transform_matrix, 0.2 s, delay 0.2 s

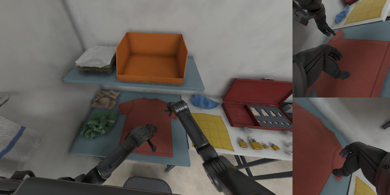R 563 -114 851, 0 0 -100, 100 6 0, 48, tips 13 9 104, 18 70 105, 4 70 105, -10 70 102, -23 72 92. L 382 -2 847, 0 1 -100, -87 49 0, 48, tips 13 -9 105, 18 -70 105, 4 -69 105, -10 -71 102, -23 -72 92. Base. Head 6 49. Camera 131 7 1480, 65 6 -75, 10 -100 0
right matrix: -0.065 0.998 -0.003 0.563 0.998 0.065 -0.002 -0.114 -0.002 -0.004 -1.000 0.851; gripper: 0.048; thumb: 0.013 0.009 0.104; index: 0.018 0.070 0.105; middle: 0.004 0.070 0.105; ring: -0.010 0.070 0.102; little: -0.023 0.072 0.092
left matrix: -0.494 -0.869 0.005 0.382 -0.869 0.494 0.008 -0.002 -0.010 0.000 -1.000 0.847; gripper: 0.048; thumb: 0.013 -0.009 0.105; index: 0.018 -0.070 0.105; middle: 0.004 -0.069 0.105; ring: -0.010 -0.071 0.102; little: -0.023 -0.072 0.092
base: 0.000 0.000 0.000
head: 0.098 0.851

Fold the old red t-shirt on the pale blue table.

right matrix: -0.023 1.000 0.000 0.641 1.000 0.023 -0.003 -0.080 -0.003 0.000 -1.000 0.848; thumb: 0.013 0.009 0.105
left thumb: 0.013 -0.008 0.105; index: 0.018 -0.069 0.105
head: 0.095 0.850
